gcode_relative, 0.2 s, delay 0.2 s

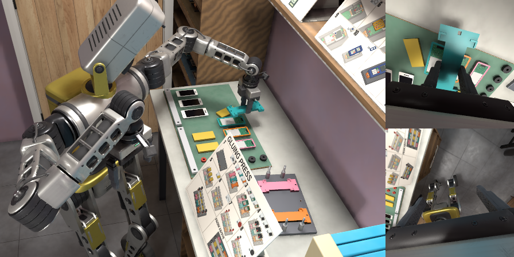R 307 -149 419, 0 0 -100, 0 -100 0, 110. L 235 621 120, 0 0 -100, 85 -53 0, 37. Base. Camera 835 -665 1211, -42 62 -66, 80 60 5

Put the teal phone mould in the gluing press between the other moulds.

T2 G91 G1 X0.6 Y-0.3 Z0.2 A0.0 B0.0 C0.0 S29.2
M100 (base) 0.0 0.0 -2.8
